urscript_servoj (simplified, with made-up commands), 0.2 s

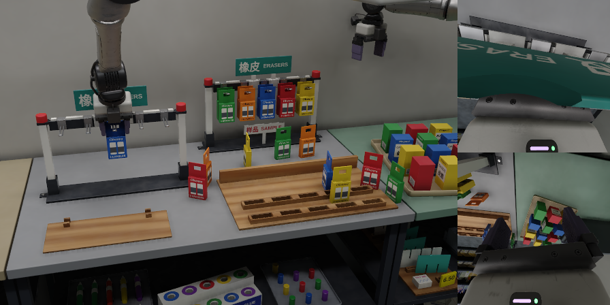R joints 20 49 -38 106 51 -91 32, 431 -329 1155, 0 1 -100, 7 -100 -1, 94. L joints 60 69 -115 77 95 -15 -8, 423 558 1058, 34 -8 -94, -24 -97 -1, 52. Torso joints 720. Base. Camera -835 868 1583, 80 -42 -43, -46 -89 0
right: servoj([0.3543, 0.8546, -0.6581, 1.8502, 0.8860, -1.5812, 0.5612])
right: rq_move(0)
left: servoj([1.0416, 1.2043, -2.0098, 1.3389, 1.6540, -0.2661, -0.1371])
left: rq_move(114)
set_torso([0.720])
set_base([0.000, 0.000, 0.0000])

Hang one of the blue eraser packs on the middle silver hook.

left: servoj([1.0388, 1.1972, -2.0055, 1.3294, 1.6597, -0.2682, -0.1413])
left: rq_move(128)
set_base([0.000, 0.000, 0.0001])
